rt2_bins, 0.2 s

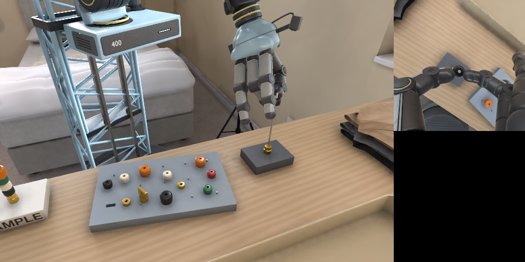R 697 -2 182, 51 -5 -86, 9 -99 11, 13, tips 0 -20 158, 30 100 174, 0 16 161, -30 95 177. Camera 929 -522 466, -56 61 -56, 75 66 -2

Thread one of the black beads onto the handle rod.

0 128 128 97 128 128 128 255 128 128 128 128 128 128 128 128 128 128 128 128
